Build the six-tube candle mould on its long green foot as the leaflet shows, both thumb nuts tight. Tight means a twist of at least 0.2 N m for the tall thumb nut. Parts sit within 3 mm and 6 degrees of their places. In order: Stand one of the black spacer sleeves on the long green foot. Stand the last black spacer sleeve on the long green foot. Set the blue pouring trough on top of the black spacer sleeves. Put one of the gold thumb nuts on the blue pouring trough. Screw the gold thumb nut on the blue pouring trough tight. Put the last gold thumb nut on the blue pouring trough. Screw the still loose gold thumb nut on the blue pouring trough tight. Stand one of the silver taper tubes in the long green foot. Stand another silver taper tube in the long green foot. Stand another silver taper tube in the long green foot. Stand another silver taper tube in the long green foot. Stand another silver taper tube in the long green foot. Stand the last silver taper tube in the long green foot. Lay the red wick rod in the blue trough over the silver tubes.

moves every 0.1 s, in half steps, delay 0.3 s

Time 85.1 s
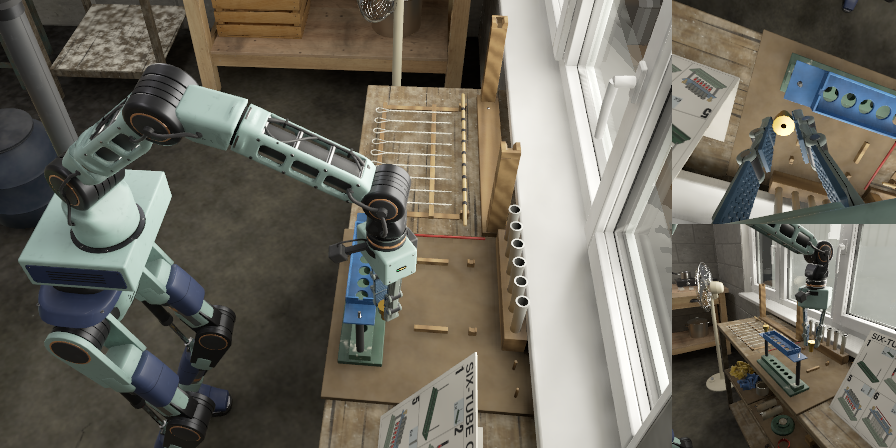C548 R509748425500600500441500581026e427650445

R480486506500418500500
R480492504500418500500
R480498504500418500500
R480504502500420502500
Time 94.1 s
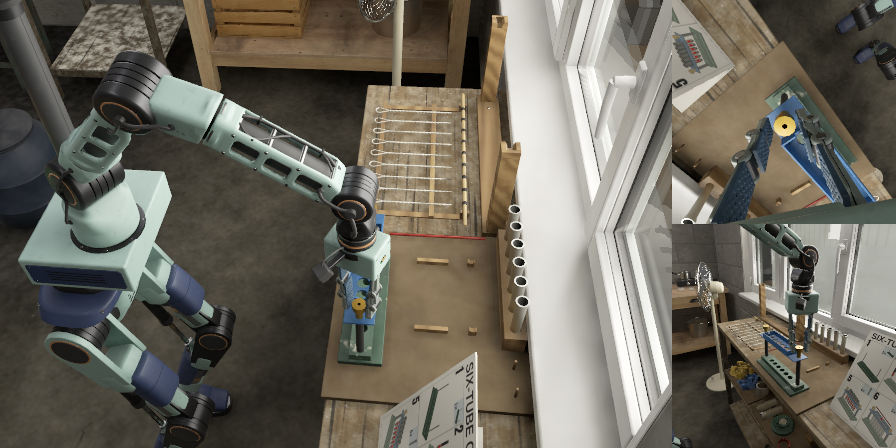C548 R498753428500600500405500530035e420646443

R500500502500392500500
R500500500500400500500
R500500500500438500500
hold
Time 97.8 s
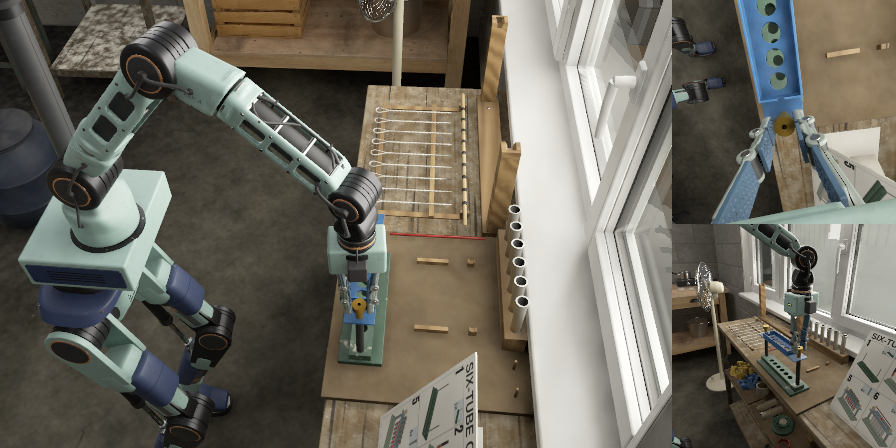C548 R498754428500600501598500480026e428644465

R502500496500606502500
R502500496500608500500
R500500498500608500500
R502500498500584500515
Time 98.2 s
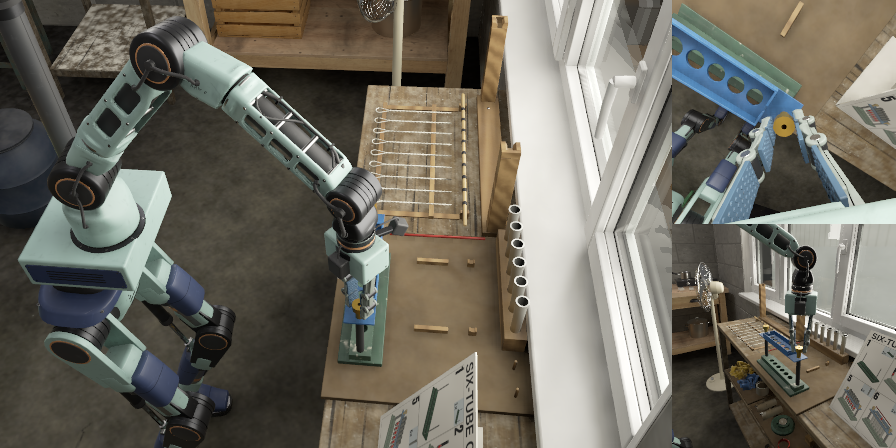C548 R498754428500600500543500409026e431645470

R502500498500542502509
hold
R498502498
R498500500500474500500
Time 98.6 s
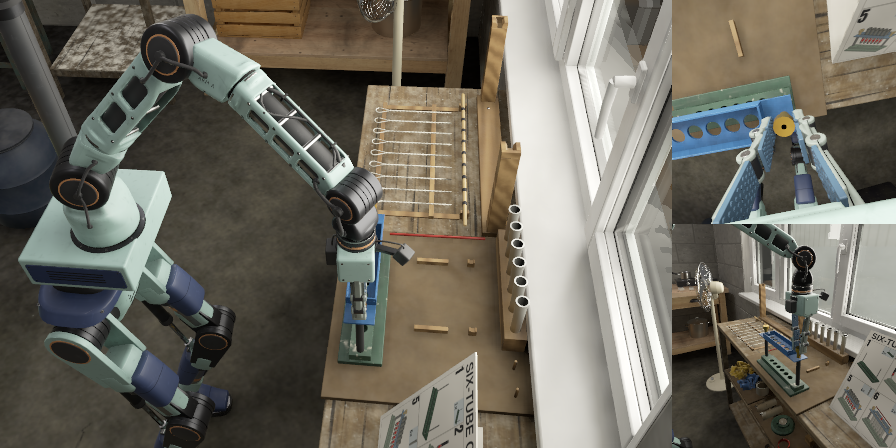C548 R498754428501600500486500401030e433647475

R498500500498430500500
R500500500498402498500
R500500500500392500500
R500500500500392500500e485492466
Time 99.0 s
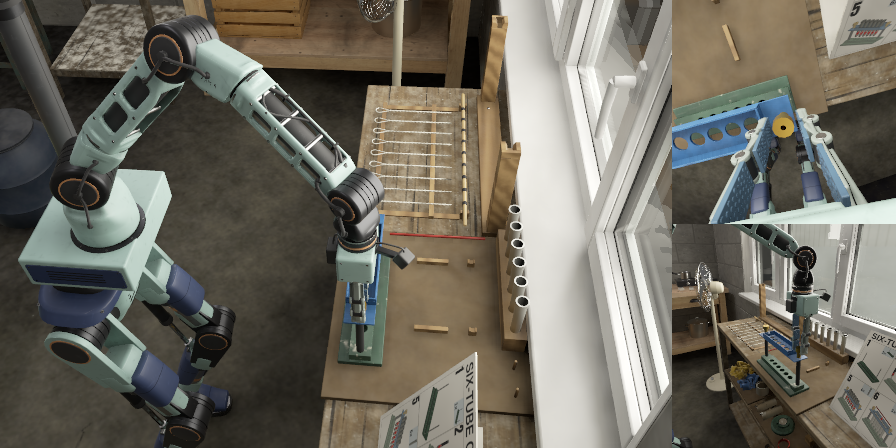C548 R498754428500600500499500400035e432646473

R500500500500392500500
R500500500498392500500
R500500500498392500500
R500500500500392500500
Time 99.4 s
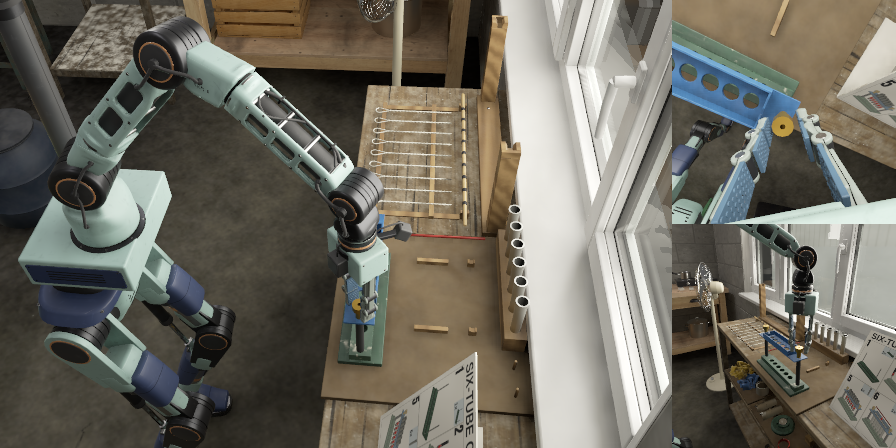C548 R498754428500600500572500431035e429644467

R500498500500392500500
R500500500500394500500
R500500500500392500500
R500500500500392500500
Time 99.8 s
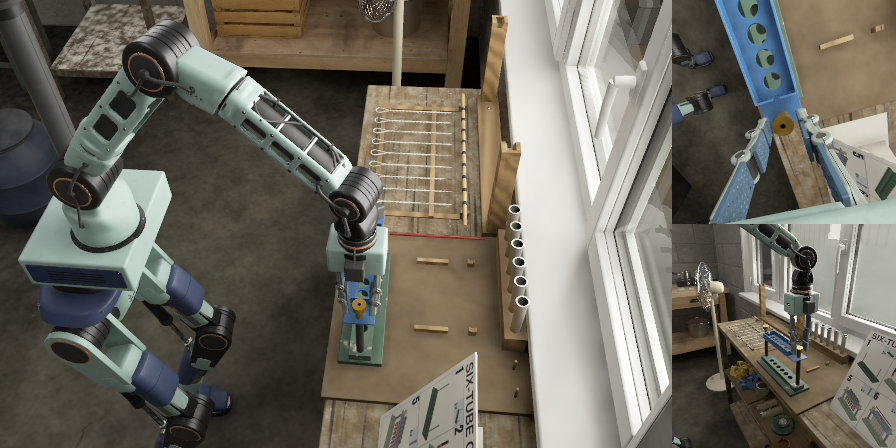C548 R498754428500600499600500506035e427644462

R500500500500394500500
R498500500500392500500
R498500500498392500500
R500500500498392500500
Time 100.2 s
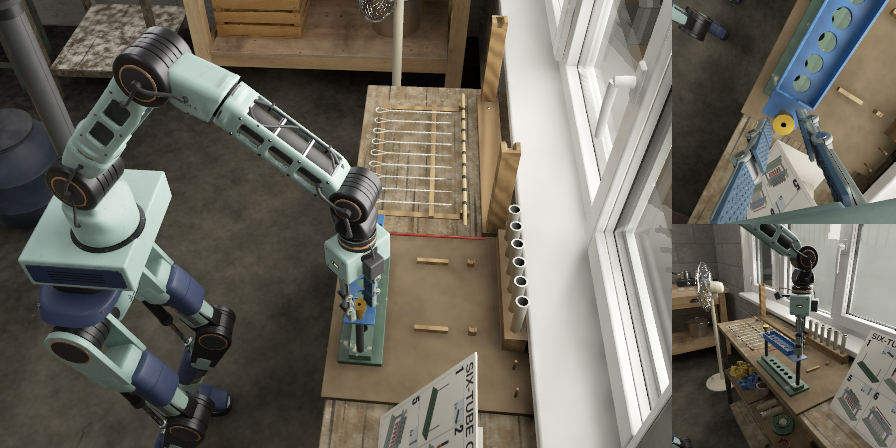C548 R498754428500600500564500577035e425643456

R500500500500392500500
R500502500500392500500
R500500500500392500500
R500500500500392500500
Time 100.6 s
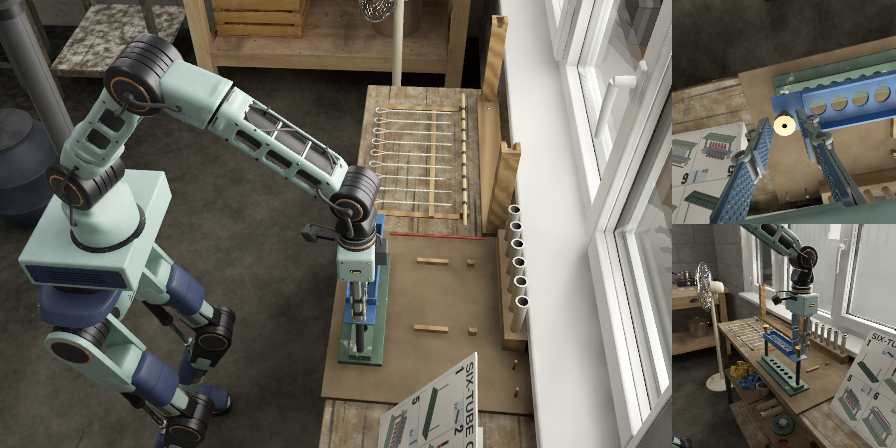C548 R498754428500600500477500597035e423644451

R500500500500394500500
R500500500498392500500e489508468
R500500500498394500500
R500500500500392500500
